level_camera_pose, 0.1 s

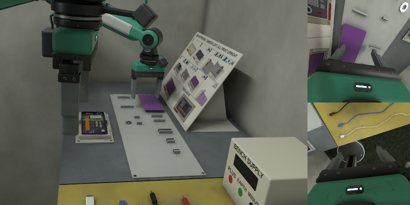R -96 188 452, 0 100 0, 8 0 -100, 110. L 8 401 1154, -1 100 -1, -93 -1 -36, 84. Base. Camera 451, 3 35 94, 100 -10 0
R476547363500600500508500400110 L502600539499600499407499464084 B500500500

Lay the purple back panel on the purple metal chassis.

L507601545500600500403500477084
